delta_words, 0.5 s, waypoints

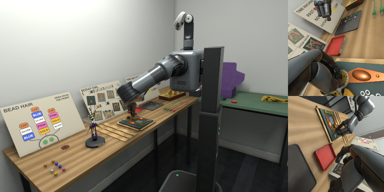R -32 460 1585, -39 90 20, -41 3 -91, 29, tips 17 15 108, 27 77 109, 6 44 74, -13 40 67. L -105 525 1310, -1 100 0, 10 0 -99, 16, tips 17 -31 123, 25 -64 124, 6 -63 124, -13 -42 57. Base. Camera 1378, -1 28 96, 100 4 0

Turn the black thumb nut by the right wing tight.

R right 0 close 1t500500500i500500500m500499499r500500500 L left 4 up 1 cw 42 close 15t504470487i499515495m500514494r500500500 B500500500
